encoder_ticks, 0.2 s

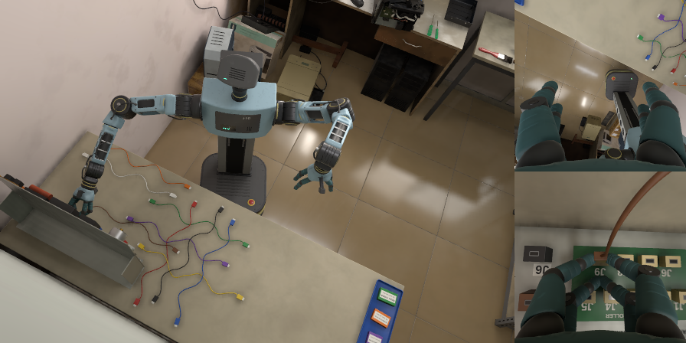R joints -37 79 15 76 51 -7 -55, 496 -690 81, 80 -33 -50, 36 93 -3, 10, tips 19 -13 129, 19 14 130, -19 4 130, -19 -4 130. L joints 153 40 -129 74 -50 110 -66, 454 299 461, 0 0 -100, 0 -100 0, 112, tips 19 66 131, 19 -66 131, -19 -66 131, -19 66 131. Torso joints 644. Base. Camera 1075 -6 1730, -46 6 -89, -3 100 8
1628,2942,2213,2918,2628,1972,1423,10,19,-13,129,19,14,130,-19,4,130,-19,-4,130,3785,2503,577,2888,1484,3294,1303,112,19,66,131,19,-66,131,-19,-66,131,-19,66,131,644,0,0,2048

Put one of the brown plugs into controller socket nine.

1736,2962,2085,2884,2633,2000,1436,0,19,21,106,20,-34,81,-19,-40,80,-19,40,80,3781,2499,577,2882,1485,3294,1301,112,19,66,131,19,-66,131,-19,-66,131,-19,66,131,644,0,0,2048
